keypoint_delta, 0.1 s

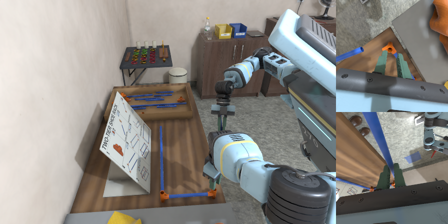R 245 678 853, -8 86 -50, 99 0 -16, 11. L 154 677 527, -1 100 0, -69 -1 -73, 23. Base. Camera 770, -2 55 83, 100 3 0

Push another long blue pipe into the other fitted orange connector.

R500536501510501498488501502 L504517502502500499499499502 B500500500
